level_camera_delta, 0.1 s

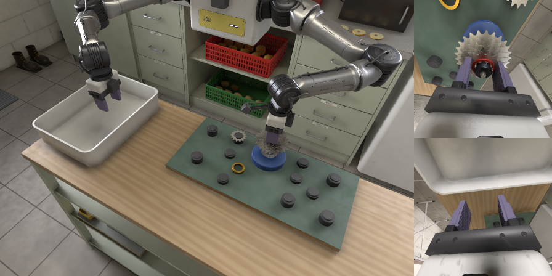R -330 622 769, 0 100 0, 45 0 89, 55. L 219 673 666, 0 100 0, 35 0 94, 44. Base. Camera 813, 0 72 69, 100 0 0

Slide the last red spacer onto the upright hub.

R500500500 L500498500500500500528 B500500500
